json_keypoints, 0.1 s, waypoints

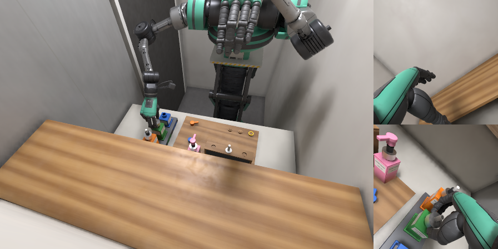R 480 -318 143, -1 0 -100, 100 10 -1, 30, tips 15 24 125, 24 69 125, 6 69 125, -10 42 59, -21 41 54. L 582 2 625, 50 0 -87, -87 0 -50, 96, tips 15 12 123, 21 -106 124, 4 -106 125, -13 -107 122, -28 -104 102. Base. Camera 980 46 855, -57 -23 -78, -28 96 -8
{"right": {"points": [481.5, -317.8, 263.4, 455.4, -320.5, 143.7, 504.8, -315.6, 143.1], "thumb": [14.7, 24.0, 124.5], "index": [23.7, 68.8, 125.3], "middle": [6.3, 68.6, 125.1], "ring": [-10.0, 41.7, 58.9], "little": [-21.3, 40.8, 53.8]}, "left": {"points": [522.5, 1.4, 729.0, 531.5, 1.4, 596.0, 632.3, 1.8, 653.5], "thumb": [15.1, 12.0, 123.1], "index": [21.1, -105.6, 124.2], "middle": [4.0, -106.2, 125.3], "ring": [-12.5, -106.9, 121.5], "little": [-28.1, -104.4, 102.2]}, "base": [0.0, 0.0, 0.000]}

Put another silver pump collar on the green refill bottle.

{"right": {"points": [481.0, -318.5, 262.8, 463.3, -315.9, 142.9, 497.2, -322.0, 142.7], "thumb": [16.7, 28.6, 123.5], "index": [23.0, 65.4, 124.7], "middle": [6.3, 66.2, 124.4], "ring": [-10.2, 41.8, 59.8], "little": [-21.2, 40.8, 54.1]}, "left": {"points": [523.7, 1.7, 728.5, 532.2, 1.7, 595.5, 633.2, 1.9, 652.5], "thumb": [15.0, 12.0, 123.1]}, "base": [-0.5, 0.3, 0.000]}
